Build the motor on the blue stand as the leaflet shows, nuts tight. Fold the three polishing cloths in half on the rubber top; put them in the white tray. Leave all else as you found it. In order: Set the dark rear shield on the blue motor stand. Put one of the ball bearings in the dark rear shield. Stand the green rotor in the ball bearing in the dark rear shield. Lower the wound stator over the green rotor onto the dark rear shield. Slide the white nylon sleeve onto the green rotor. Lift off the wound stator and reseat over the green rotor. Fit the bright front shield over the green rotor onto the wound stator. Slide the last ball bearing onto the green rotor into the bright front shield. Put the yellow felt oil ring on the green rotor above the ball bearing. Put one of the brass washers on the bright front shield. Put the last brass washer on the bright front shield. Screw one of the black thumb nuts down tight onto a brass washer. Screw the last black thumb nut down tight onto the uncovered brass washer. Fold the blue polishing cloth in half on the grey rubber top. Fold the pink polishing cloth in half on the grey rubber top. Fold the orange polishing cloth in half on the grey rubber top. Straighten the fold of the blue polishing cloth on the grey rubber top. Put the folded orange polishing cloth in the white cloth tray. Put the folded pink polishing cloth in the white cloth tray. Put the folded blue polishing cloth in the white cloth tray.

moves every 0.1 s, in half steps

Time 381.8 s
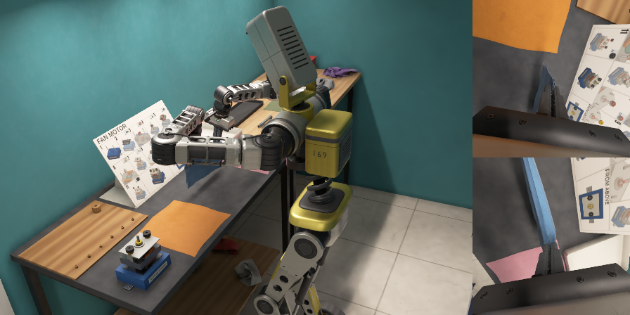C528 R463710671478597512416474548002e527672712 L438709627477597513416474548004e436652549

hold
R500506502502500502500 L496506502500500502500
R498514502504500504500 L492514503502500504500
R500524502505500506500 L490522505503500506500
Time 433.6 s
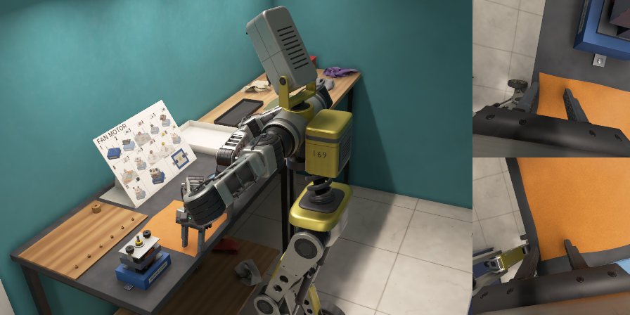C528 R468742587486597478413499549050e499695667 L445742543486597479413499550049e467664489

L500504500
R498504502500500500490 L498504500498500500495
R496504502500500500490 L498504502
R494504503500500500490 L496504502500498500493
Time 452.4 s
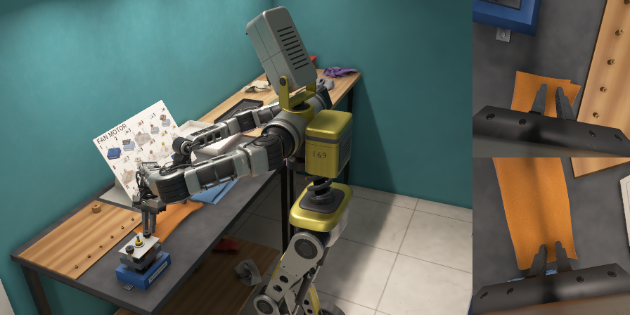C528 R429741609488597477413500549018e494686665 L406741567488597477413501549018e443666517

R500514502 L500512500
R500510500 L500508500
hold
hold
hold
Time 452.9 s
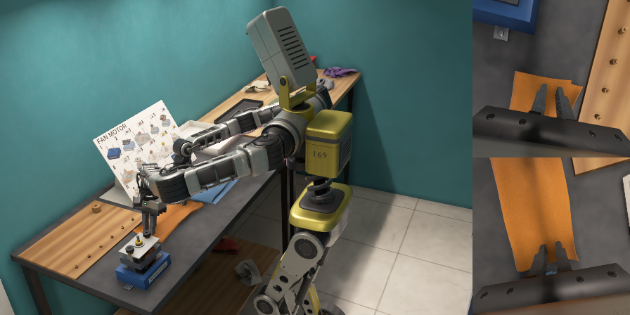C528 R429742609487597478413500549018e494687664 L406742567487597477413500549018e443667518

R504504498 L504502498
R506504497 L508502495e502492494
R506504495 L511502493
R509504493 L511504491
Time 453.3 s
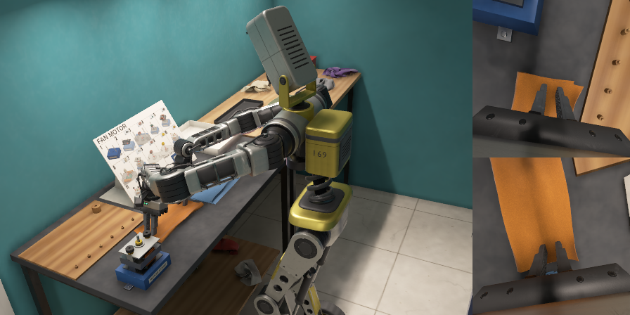C528 R430742608487597478413500549018e494686665 L407742566487597478413500549018e443666517

R509502493 L511504491
R508502495 L511502491
R509504493 L511502491
R509502493 L511502491
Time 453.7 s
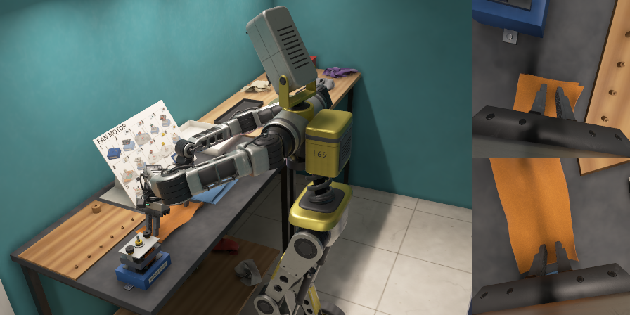C528 R431742607487597478413500549018e495687665 L409742565487597478413500549018e444665515

R509502493 L511502493
R506502495 L509502493
R504502496 L506502495
hold
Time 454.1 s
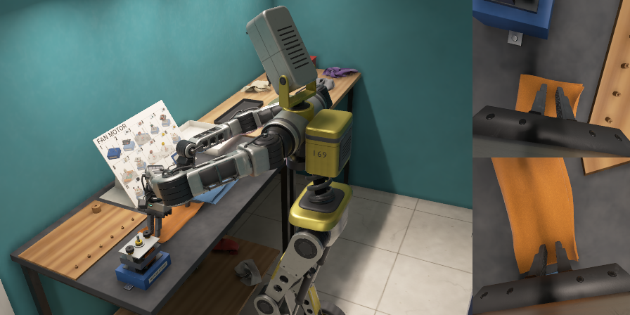C528 R433742606487597478413500549018e495687665 L411742564487597478413500549018e445665513

hold
hold
R500490500 L500490498
R504476502500500500503 L502478500
R515468513500500500503 L513468515
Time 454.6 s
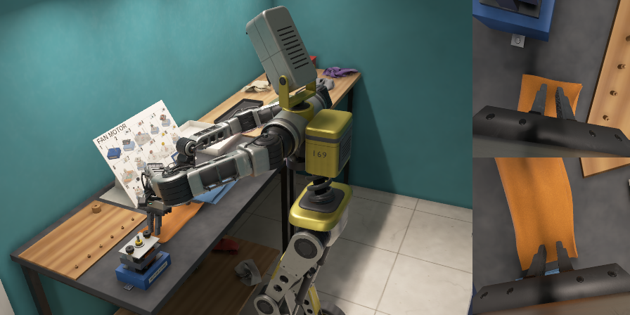C528 R434739606487597478413500549021e495686666 L411739564488597477413500549018e445665513

R528468528 L528468530500500500504
R541472543 L543470544
R552476554500500500504e532506573 L552476552500500500504
R557480559e540510574 L558478557e481492537
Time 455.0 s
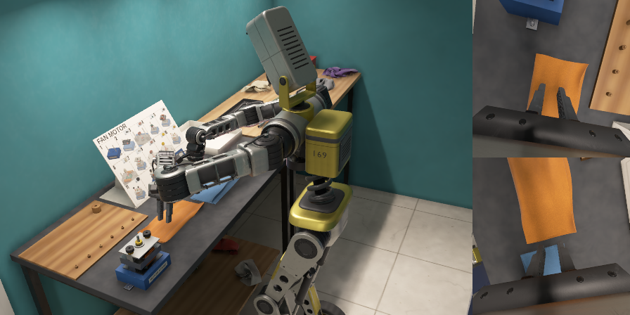C528 R443733617487597478413500549025e499686679 L421733574487597478413500549024e443664516

R559480559500500500503 L557478559500500500503
R559480559 L557478559
R559482559 L558482557
R559488559 L557488559
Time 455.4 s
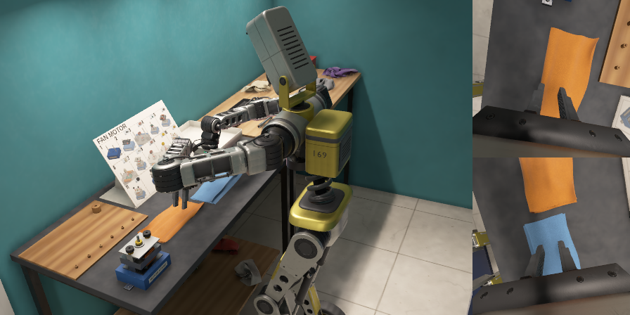C528 R456729629486597478413499549028e509686694 L434729586487597478413500549027e439662526

R561496559500500498503 L559498559500500500504
R559504559 L559504559e485504567
R559508559 L559508559e488506573
R558510557 L558508557e492510572
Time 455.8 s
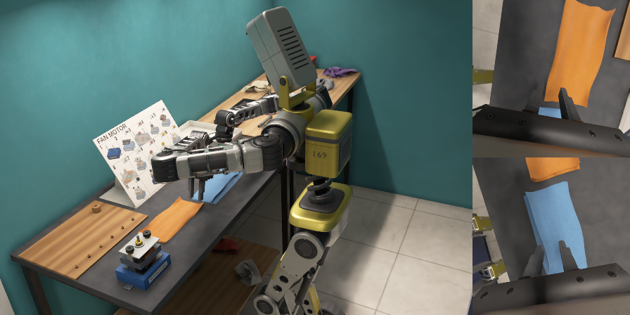C528 R469729642487597478413499549031e523686706 L447730599487597477413500549031e436664541

R554510555 L554508553e496512568
R546508548 L546508546e501510564
R541506539500500498503 L539508539500500498503
R533506533 L531506533
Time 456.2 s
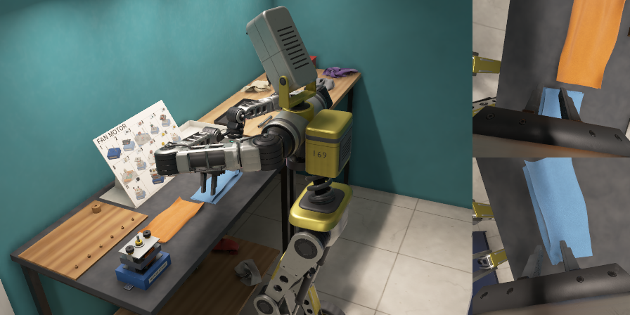C528 R479731652487597478413500549034e537685714 L457731609487597477413500549034e436666555

R524504526 L526502526
R517502517 L517502517
R511502511 L509502511
L506502504
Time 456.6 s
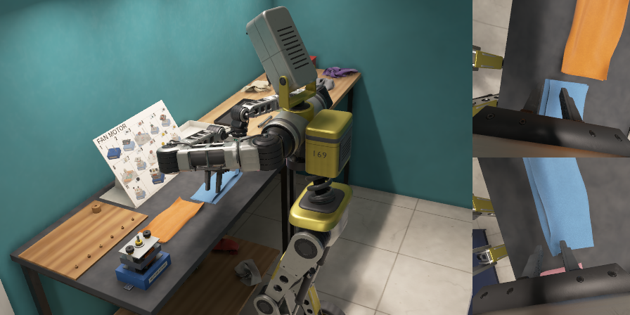C528 R483732656487597478413500549034e543684716 L460732612488597477413500549034e436667560

hold
L500500500
R500500500
hold
R500506502 L500508500
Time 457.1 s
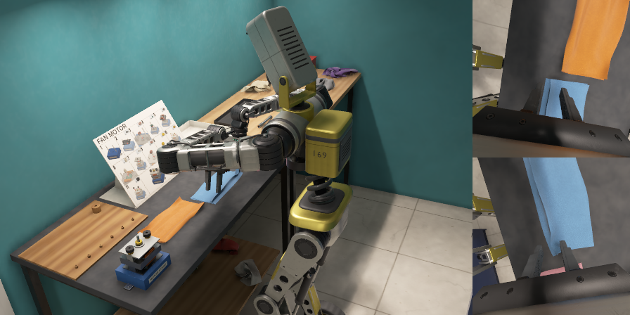C528 R483732656487597478413500549034e543684716 L460732612488597478413500549034e436667560

R498516502 L500516500
R498524504 L502524502
R498526504 L502526504
R498526504 L500526502
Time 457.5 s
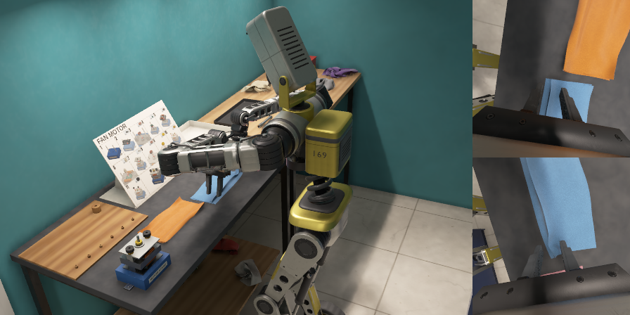C528 R482736657488597478413500549034e544686716 L460736613488597477413500549034e437670561

R500524502 L500524500
R500520500 L500520500
R500516500 L500514500
R500510500 L500510500
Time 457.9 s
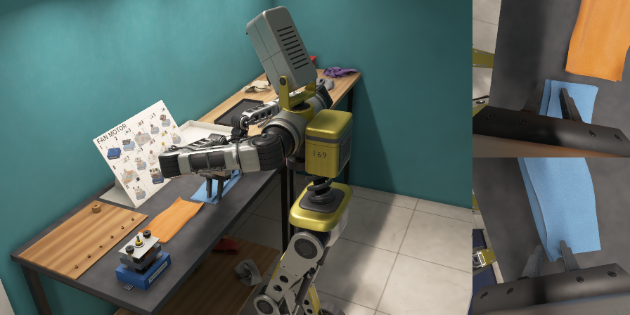C528 R482741657488597478413500549034e545688715 L460741613488597477413500549034e437672561

R500506500 L500508500
hold
hold
R500500500500500500494 L500500500500500500494
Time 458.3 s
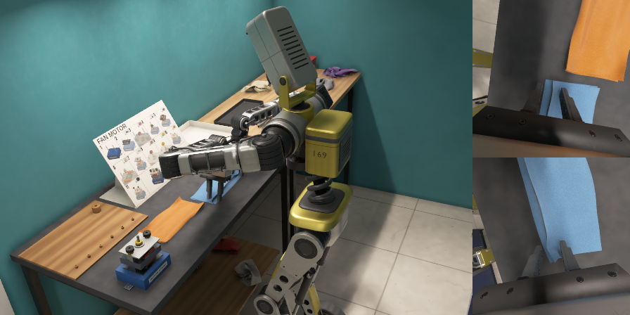C528 R482741657488597478413500549034e545688715 L461742613488597477413500549034e437673561

hold
hold
hold
R500500500500500500493 L500500500500500500493
hold
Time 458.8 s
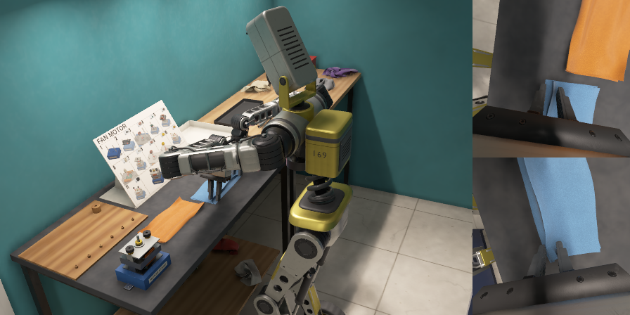C528 R482741657488597478413500549021e545688715 L461742613488597477413500549021e437673561

hold
hold
R500500500500500500490 L500500500500500500493
R500500500500500500490
R500500500500500500503
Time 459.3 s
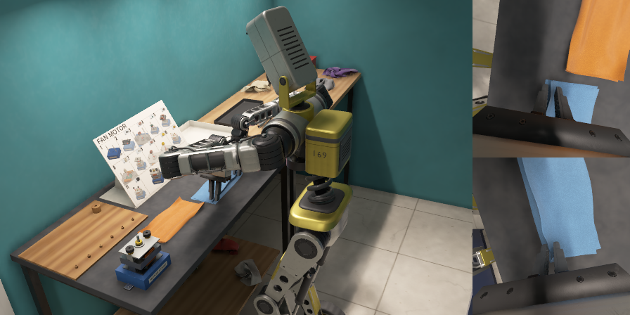C528 R482741657488597478413500549011e545688715 L461742613488597477413500549014e437673561

hold
R500500500500500500493 L500500500500500500486
R500500500500500500493
R500500500500500500495
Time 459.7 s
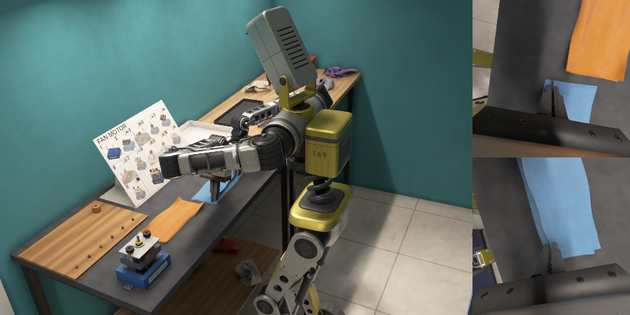C528 R482741657488597478413500549004e545688715 L461742613488597477413500549002e437673561

hold
hold
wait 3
R500496500 L500494500
R502492498 L500490500
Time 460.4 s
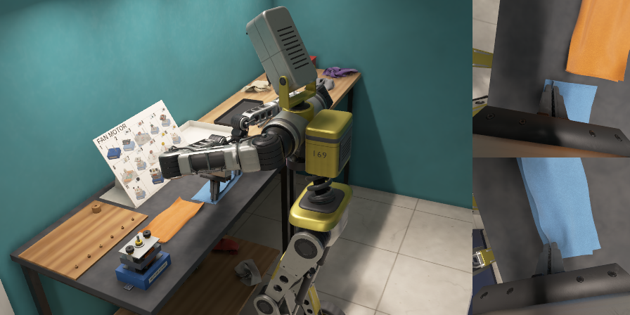C528 R482741657488597478413500549003e545688715 L461741613488597477413500549002e437672561

R502486498 L502486498
R502482498 L504484498
R504482498 L506482497
R508484497 L508484495
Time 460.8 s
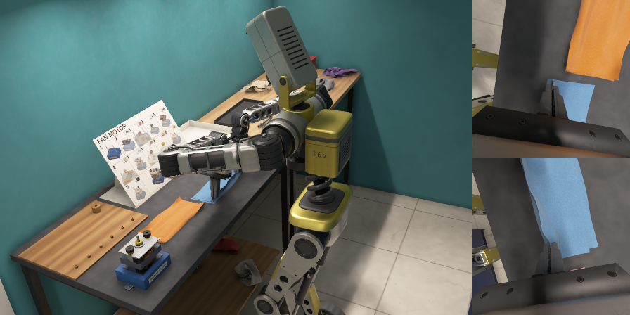C528 R483738656487597478413500549003e545687715 L461738612488597478413500549002e437671561

R513488493 L511488493
R515492491 L515490491
R517498491 L517496491
R519502490 L517504491
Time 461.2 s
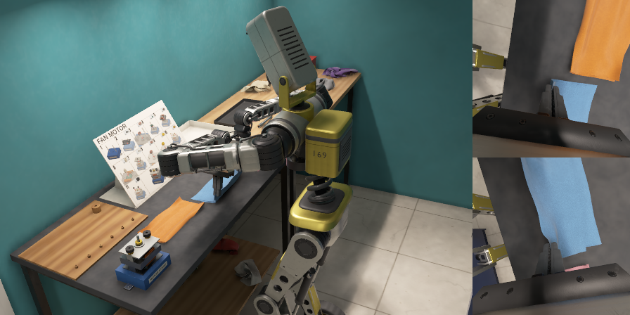C528 R486736655487597478413500549003e546686716 L464736611488597478413500549002e437670561

R517510489 L517510491
R515514491 L515514491
R513516493 L513516493
R510514495 L510516495
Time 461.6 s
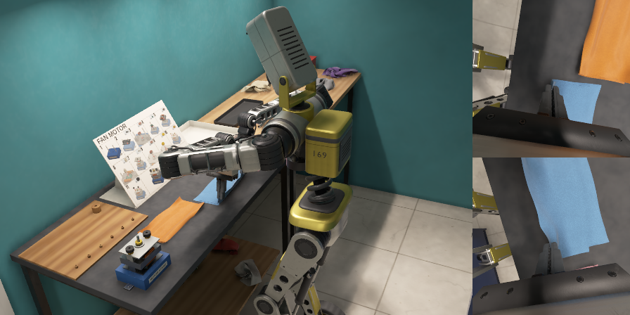C528 R489738653487597478413500549003e547687716 L467738609488597477413500549002e437672561

R506514497 L508514497
R504512496 L504510496e502500504
R502506498 L500508498
hold
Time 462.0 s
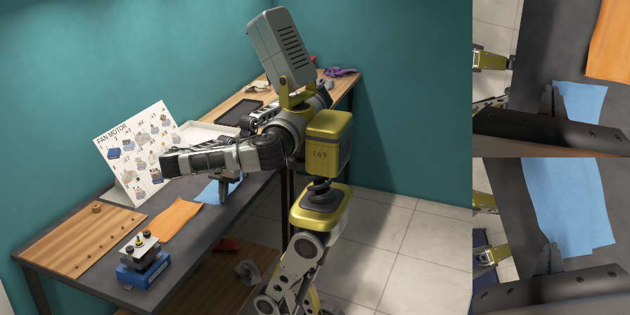C528 R490741652488597478413500549003e548688716 L469740608488597477413500549002e437673561

hold
hold
R500500500500500500510 L500500500500500500510
R500500500500500500508 L500500500500500500508
